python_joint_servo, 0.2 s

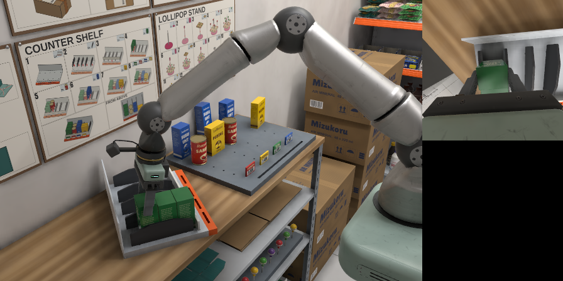R joints -10 48 37 86 -32 45 -4, 559 361 111, 11 17 -98, 85 -52 1, 57. Torso joints 578. Base. Camera -77 885 688, 56 -69 -45, -79 -61 -3
arm.servo_j([-0.166, 0.841, 0.644, 1.496, -0.554, 0.794, -0.064])
arm.gripper.move(0.057)
torso.move(0.578)
base.move(0.000, 0.000, 0.000)

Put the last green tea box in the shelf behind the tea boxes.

arm.servo_j([-0.169, 0.850, 0.635, 1.505, -0.561, 0.773, -0.059])
arm.gripper.move(0.051)
